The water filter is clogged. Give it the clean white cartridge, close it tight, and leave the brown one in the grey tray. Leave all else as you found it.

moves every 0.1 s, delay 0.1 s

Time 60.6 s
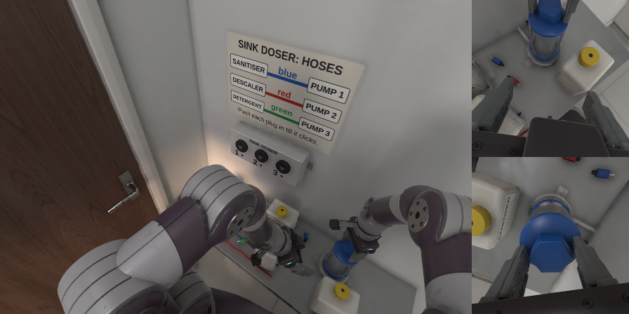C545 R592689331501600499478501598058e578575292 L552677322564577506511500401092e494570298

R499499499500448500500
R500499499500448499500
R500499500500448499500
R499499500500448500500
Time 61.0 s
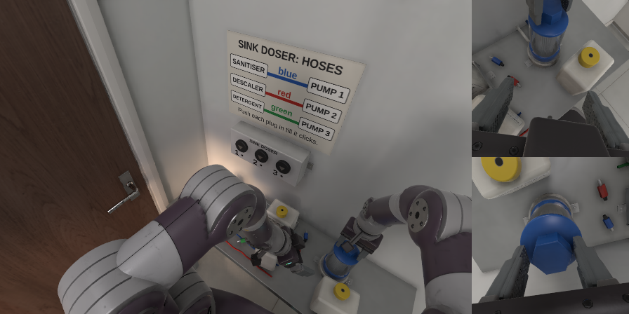C545 R592689331501600500414500551058e578575292 L552677322564577506511500401092e494570298

R499499499499448500500
R500499499500448499500
R500499499500448499500
R499499499500448499500
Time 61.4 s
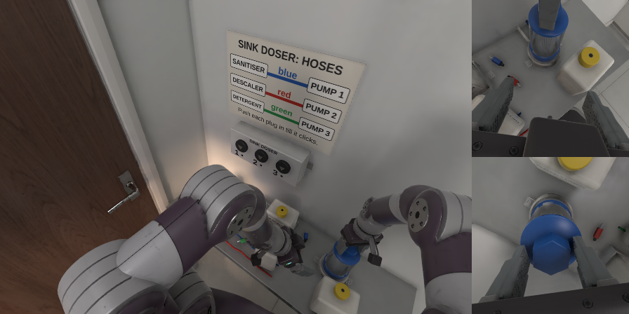C545 R592689331500600500403500474058e578575292 L552677322564577506511500401092e494570298

R499499500500447500500
R500499500500448500500
R500499499500448499500
R499499499500447499500
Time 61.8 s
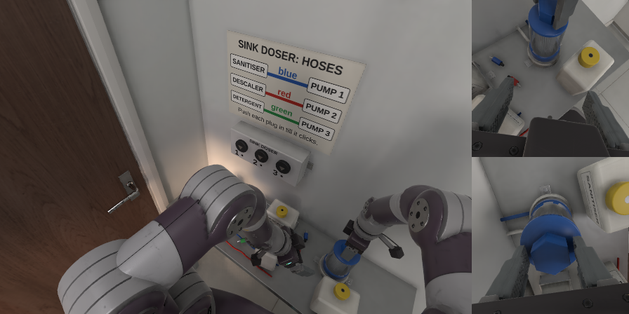C545 R592688331500600500452500412058e578575292 L552677322564577506511500401092e494570298

R499499499500448499500
R500499499500448499500
R500499499500460500500
R499499499500481500500
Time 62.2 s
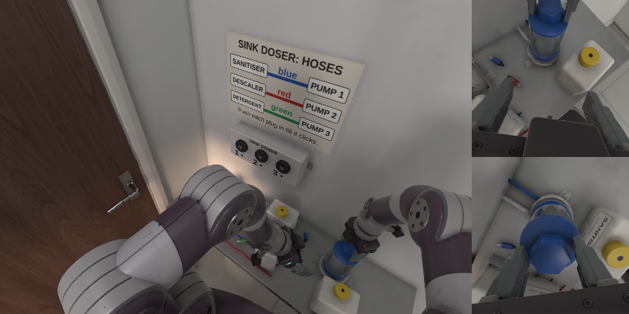C545 R592688331500600500528500404058e578575292 L552677322564577506511500401092e494570298

hold
hold
R500499499500501500460
R500499499500500500460
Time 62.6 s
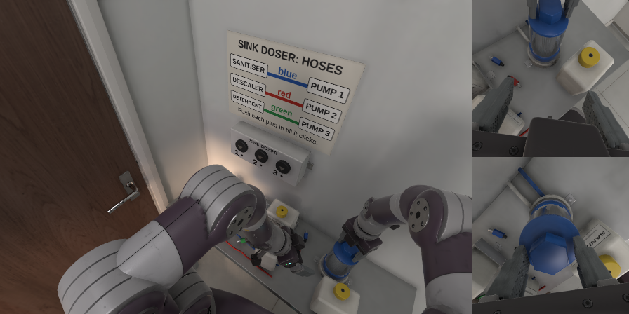C545 R592688331500600500536500407058e578575292 L552677322564577506511500401092e494570298

R500499500500500500460
R500499499500500500490
R500499499500512500490
R500500499500534500490
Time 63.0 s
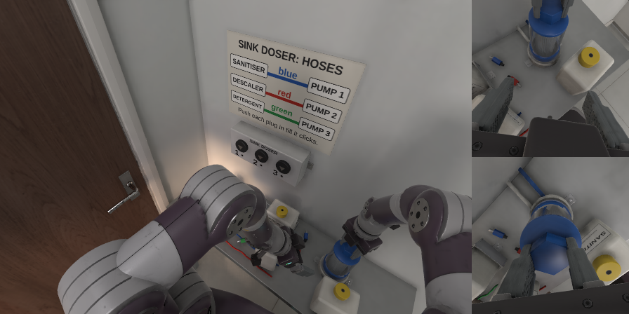C545 R592688331500600500534500406041e578575292 L552677322564576506511500401092e494570298

R500500499500548500500
R500500499500551501500
R500500499501552501500
R500500499501552501500
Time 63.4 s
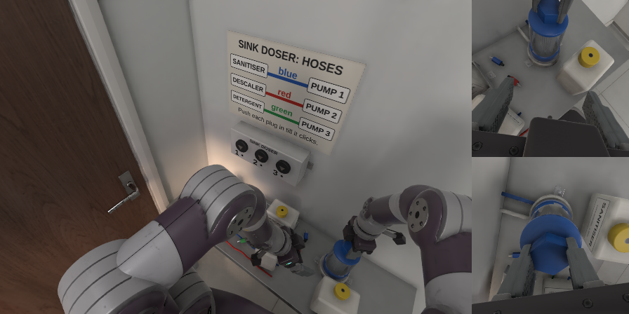C545 R592688331501600500464500407041e578575292 L552677322564576506511500401092e494570299

R500500499501552501500
R500500499501553501500
R500500499501552501500
R500500500502552501500
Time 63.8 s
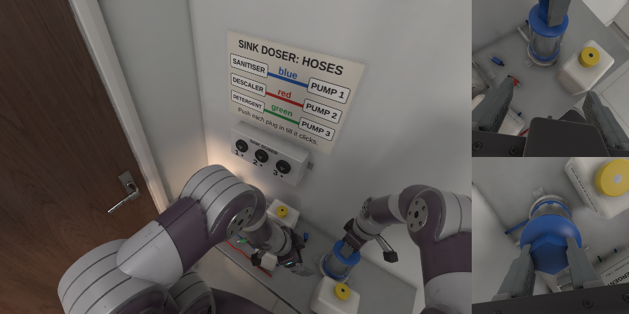C545 R592689331501600499408500462041e578575292 L552677322564576506511500401092e494570298

R500500500502552500500
R501500500502552500500
R501500500502552500500
R501500499502552500500
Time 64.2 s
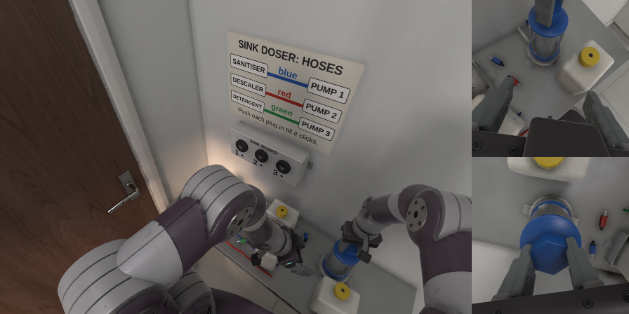C545 R592689331500600499408501540041e578575292 L552677322564576506511500401092e494570299

R501500499502552500500
R501500499501552500500
R501500499501552500500
R501500499501552500500
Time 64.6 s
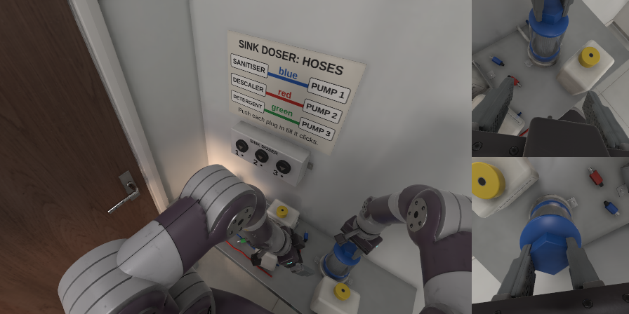C545 R592689331500600499465501594041e578575292 L552677322564576506511499401092e494570298

R501500499501553500500
R501500499501553500500
R501500499501552500500
R501500499501552500500
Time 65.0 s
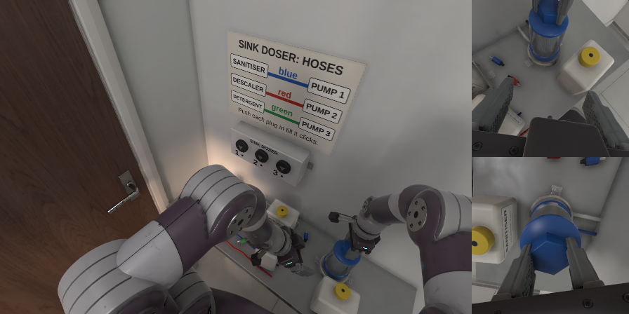C545 R592689331499600499544502590041e578575292 L552677322564576506511499401092e494570298

R501500498501552500500
R501500498501552499500
R501500498501552499500
R501500498501552500500
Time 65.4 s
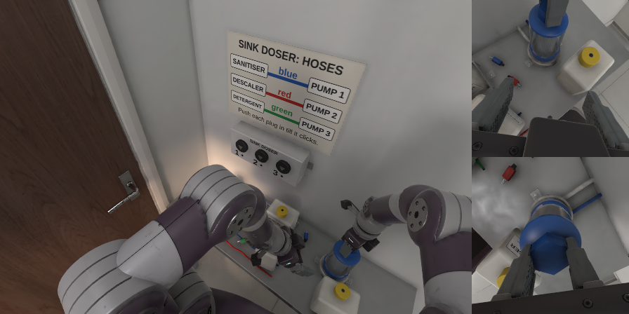C545 R592689331499600499595501531041e578575292 L552677322564576506511499401092e494570298

R501500498501540499500
R501499498501519499500
hold
hold
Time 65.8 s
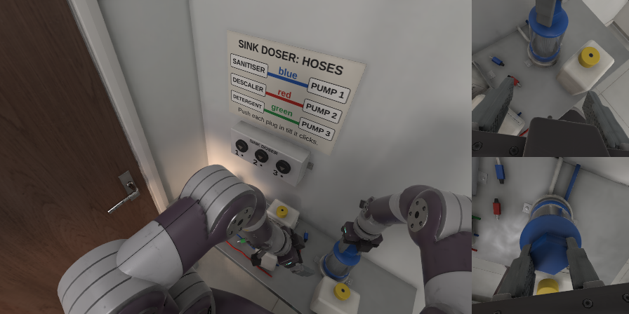C545 R592689331499600499599501484041e578575292 L552677322564576506511499401092e494570298

R500499498501499499517
hold
hold
hold
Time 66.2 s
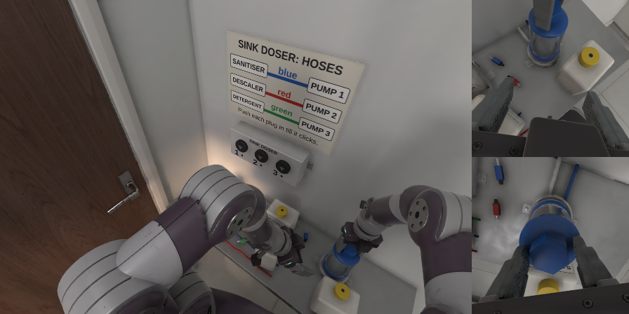C545 R592689331499600500599500485058e578575292 L552677322564577506511500401092e494570298

R500500500500496500500
R500500500500478500500
R500499499500458500500
R499499499500449499500
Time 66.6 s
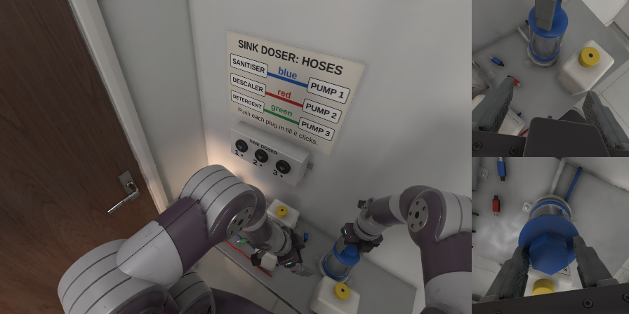C545 R592689331499600500600501508058e578575292 L552677322564577506511500401092e494570298

R499499499500448499500
R499499499500448500500
R500499499500448500500
R500499499500447500500
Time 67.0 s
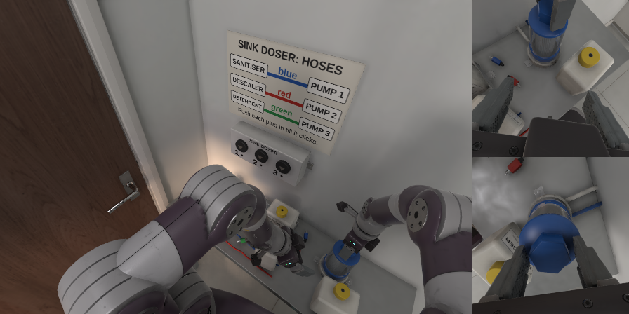C545 R592689331500600500563500577058e578575292 L552677322564576506511500401092e494570298

R500499499500447500500
R500499499500448499500
R499499499500448499500
R499499500499448500500
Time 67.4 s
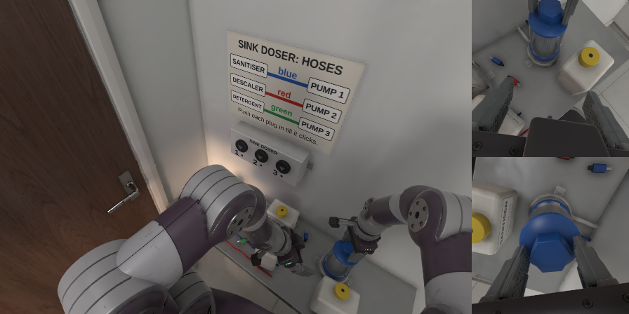C545 R592689331500600500488500599058e578575292 L552677322564577506511500401092e494570298

R500499500499448500500
R500499499500448499500
R499500499500448499500
R499499499500447500500
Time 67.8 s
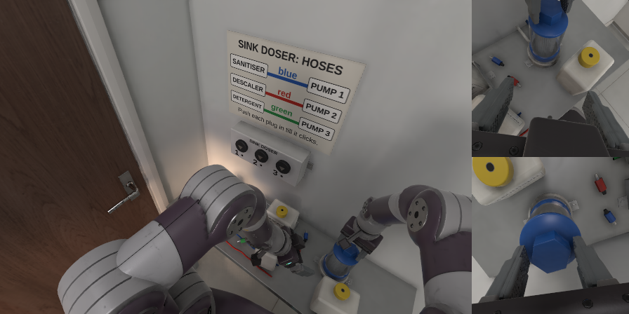C545 R592689331501600500420501560058e578575292 L552677322564577506511500401092e494570298

R500499499500447500500
R500499499500448499500
R499499500500448499500
R499499500500448499500
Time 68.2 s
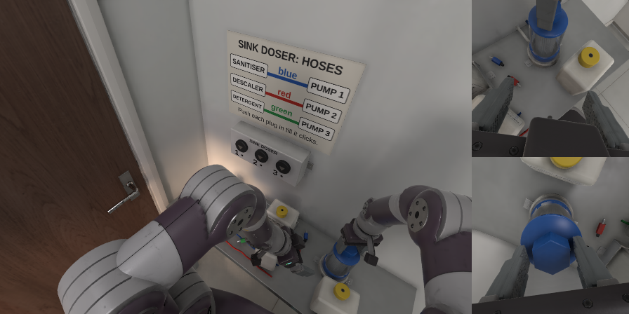C545 R592689331500600500401500484058e578575292 L552677322564577506511500401092e494570298

R500499499500448500500
R500499499500448500500
R499499499500448499500
R499499499500448499500
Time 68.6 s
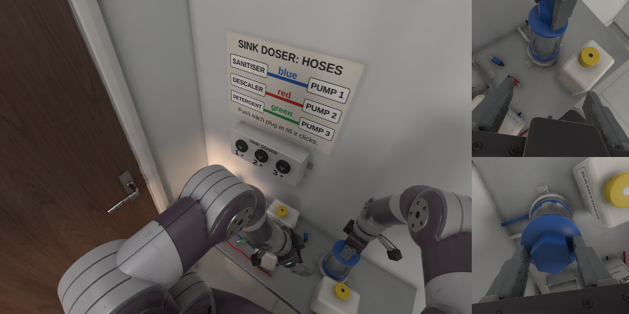C545 R592689331500600501443500418058e578575292 L552677322564577506511500401092e494570298

R500499499500448499500
R500499500500448499500
R499500499500451500500
R499500499500470500500
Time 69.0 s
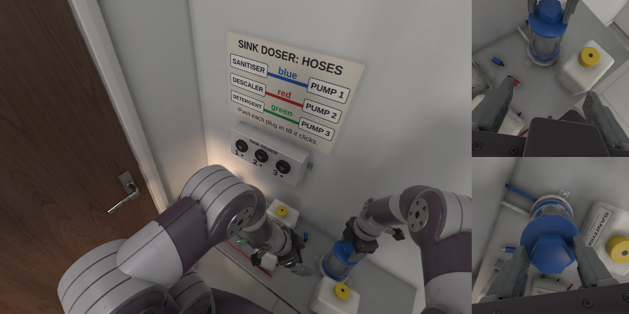C545 R592689331500600500519500402058e578575292 L552677322564577506511500401092e494570298

R500499499500490500500
hold
R499499499500500500460
R499499499500500500460
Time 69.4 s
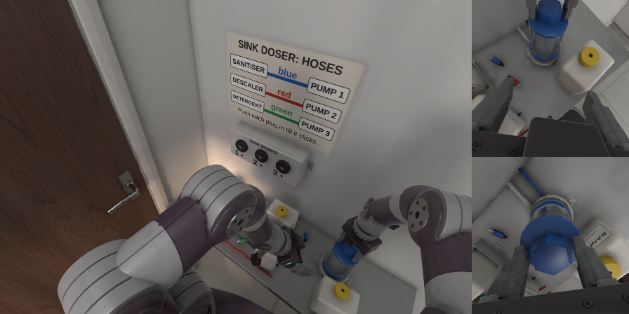C545 R592689331499600500537500407058e578575292 L552677322564577506511500401092e494570298

R500499499500501500460
R500499499500501500490
R500499499500504500490
R500499500500522500490
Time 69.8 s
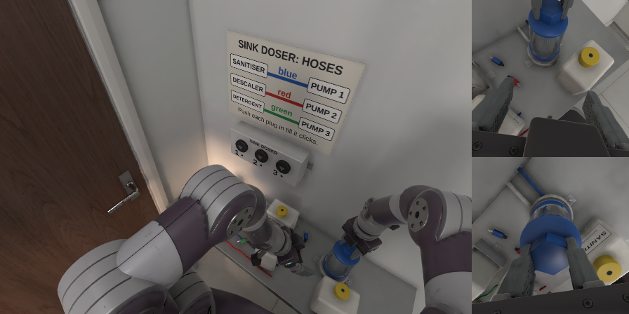C545 R592689331499600500535500406041e578575292 L552677322564576506511500401092e494570298

R500499500500542500500
R500499500500551500500
R500499500501552500500
R500499500501552500500
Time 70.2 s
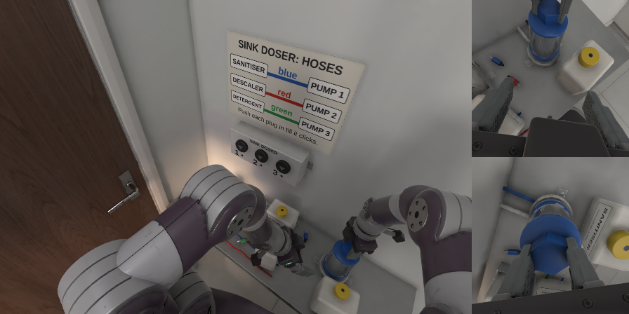C545 R592689331500600500473500404041e578575293 L552677322564576506511500401092e494570299

R500499500501552500500
R500499500501552500500
R500499500501552501500
R500499500501552501500
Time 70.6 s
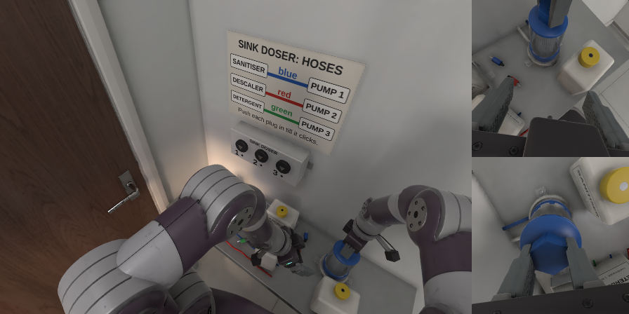C545 R592689331501600499412500452041e578575293 L552677322564576506511500401092e494570299

R500499500501552500500
R500499500501552500500
R500499500501552500500
R501499500501552500500
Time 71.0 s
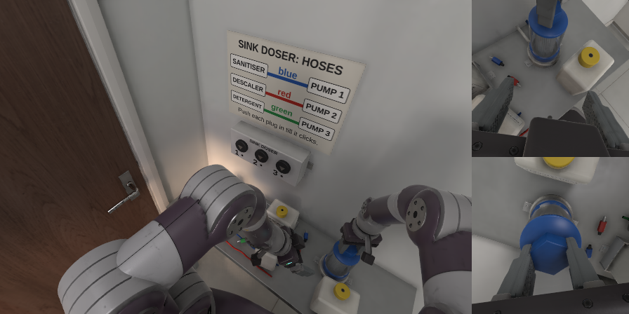C545 R592689331500600499405501530041e578576293 L552677322564576506511500401092e494570299

R501499500501553500500
R501499500502552500500
R501499500502552500500
R501499500501552500500
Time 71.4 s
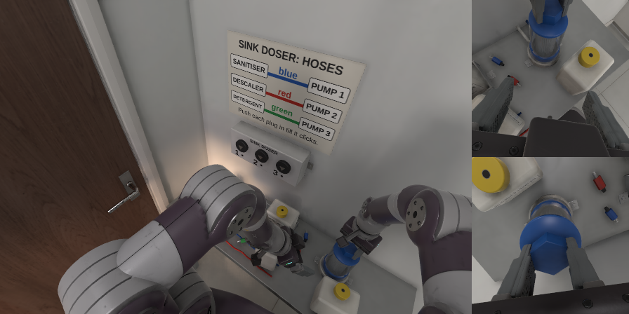C545 R592689331500600499456501590041e578576293 L552677322564576506511499401092e494570299

R501499500501552500500
R501499500501552500500
R501499500501552500500
R501499499501553500500
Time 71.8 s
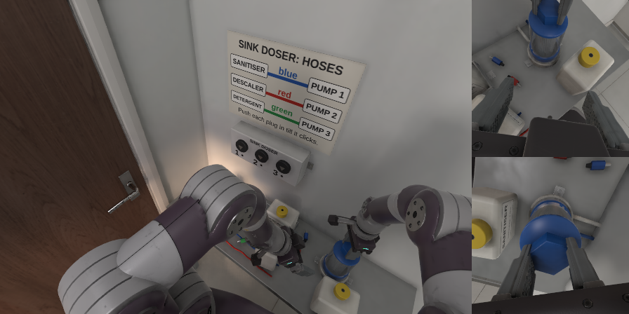C545 R592690331500600498534502594041e578576293 L552677322564576506511499401092e494570299

R501499499501553500500
R501499499501552500500
R501499499501552500500
R501499499501552500500
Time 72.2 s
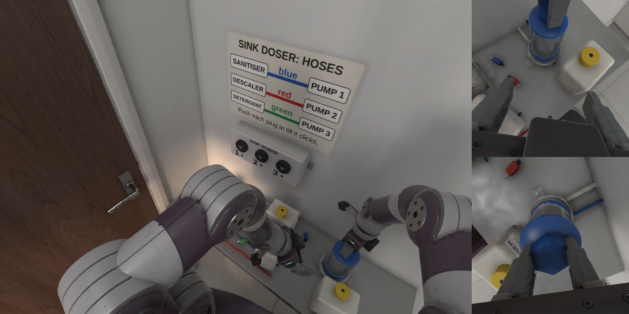C545 R592690331499600499591501540041e578576293 L552677322564576506511499401092e494570298

R500499499501548500500
R500499499501530499500
hold
hold
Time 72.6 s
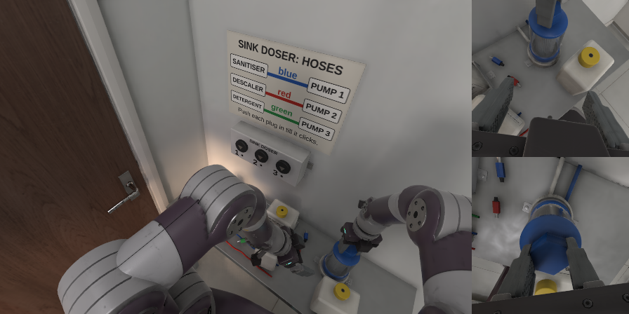C545 R592690331499600499599501485041e578576293 L552677322564577506511500401092e494570298

R500499499501500499500
R500499499501500499517
hold
hold
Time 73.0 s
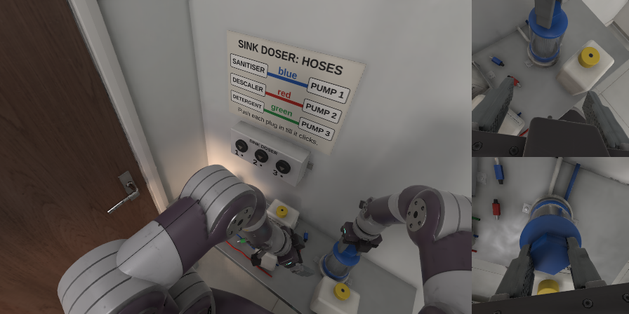C545 R592690331499600499599501485058e578576293 L552677322564577506511500401092e494570298

hold
R500499499500497500500
R500499499500479500500
R500500499500460500500
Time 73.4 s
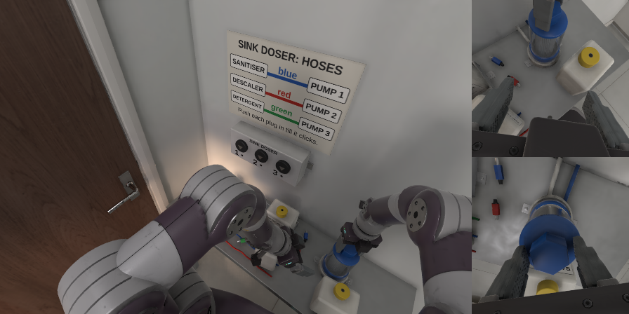C545 R592690331500600500600500491058e578576293 L552677322564577506511500401092e494570298

R499500499500452500500
R499499499500451500500
R500499499500451500500
R500499499500450499500
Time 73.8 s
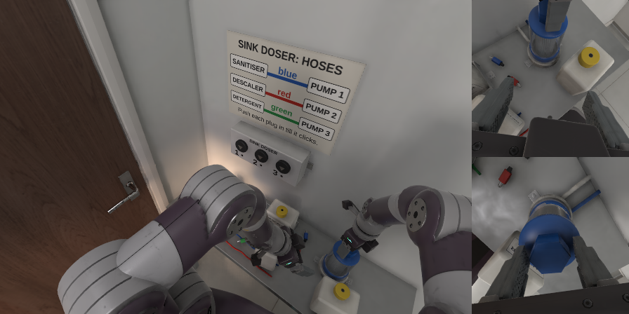C545 R592690331500600499580501560058e578576293 L552677322564577506511500401092e494570298

R499499499500450499500
R499499499500451500500
R500499500500451500500
R500499500500451500500
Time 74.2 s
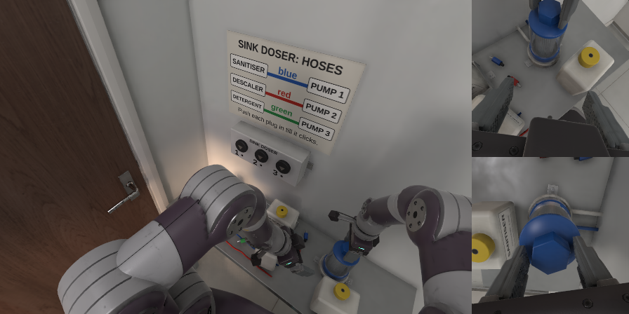C545 R592690331500600500517500599058e578576293 L552677322564576506511500401092e494570298

R500499499500451500500
R500499499500451499500
R499499499500450499500
R499499499499450500500
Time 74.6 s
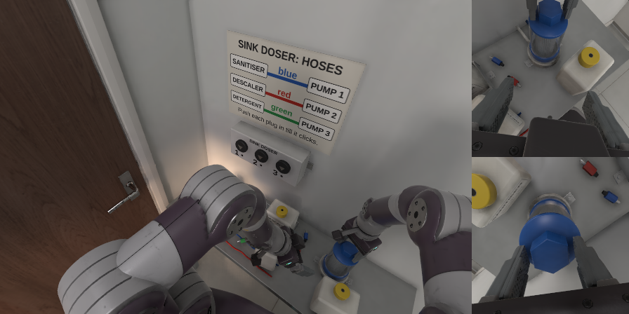C545 R592690331500600500444500583058e578575293 L552677322564577506511500401092e494570298

R500499499499451500500
R500499499500451499500
R499500499500451499500
R499499500500451500500
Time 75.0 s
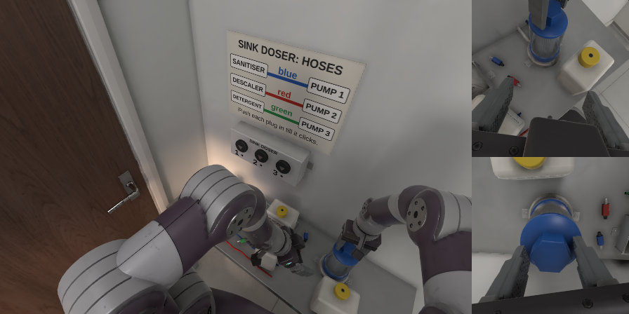C545 R592690331501600500402501521058e578576293 L552677322564577506511500401092e494570298

R500499500500450500500
R500499499500450499500
R499499499500451499500
R499499499500455500500
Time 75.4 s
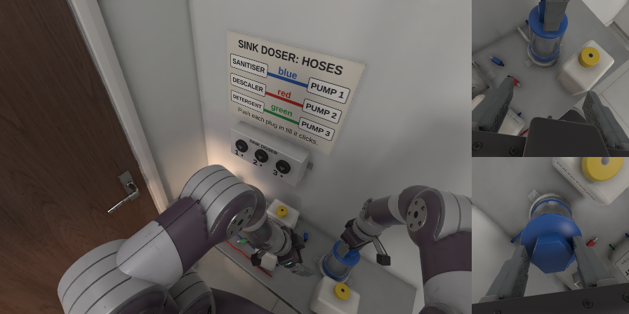C545 R592690331500600500415500448058e578575293 L552677322564577506511500401092e494570298

R500499499500472500500
R500499499500490500500
hold
R499499499500501500460
